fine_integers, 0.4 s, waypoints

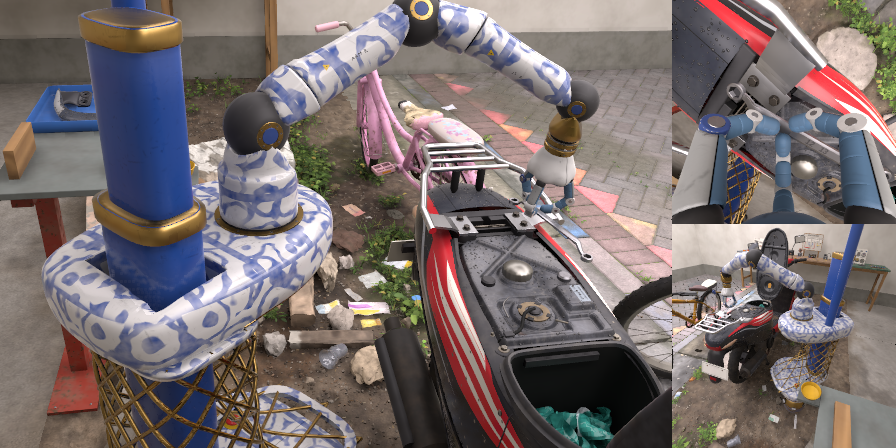R 510 -332 83, 8 17 -98, -45 -87 -19, 12, tips 0 -14 130, 14 7 133, -12 6 133. Base. Camera -671 -775 705, 68 55 -49, 64 -76 3
51030,-33180,8279,-28702,6924,-483,1216,0,-1380,13030,1381,664,13266,-1190,553,13277,0,0,0

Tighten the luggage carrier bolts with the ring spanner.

51153,-33274,8138,-28718,6788,-523,0,0,-1460,13049,1017,586,12968,-722,411,12983,-16,4,-2
